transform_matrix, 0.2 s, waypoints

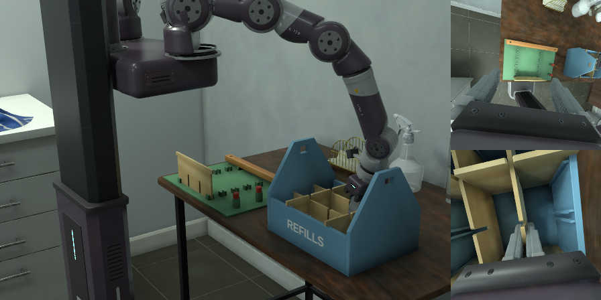R 396 -394 66, 2 34 -94, 100 -5 0, 10. L 351 303 448, 25 -30 -92, -13 -95 28, 94. Base. Camera -675 -1377 701, 54 79 -30, 82 -57 -3
right matrix: 0.047 0.999 0.020 0.396 0.939 -0.051 0.341 -0.394 0.342 0.003 -0.940 0.066; gripper: 0.010
left matrix: 0.959 -0.127 0.255 0.351 -0.045 -0.952 -0.304 0.303 0.281 0.280 -0.918 0.448; gripper: 0.094
base: 0.000 0.000 0.000

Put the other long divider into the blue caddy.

right matrix: 0.044 0.999 0.019 0.396 0.940 -0.048 0.339 -0.393 0.339 0.003 -0.941 0.062; gripper: 0.000
left matrix: 0.959 -0.127 0.255 0.351 -0.044 -0.951 -0.306 0.304 0.281 0.282 -0.917 0.448
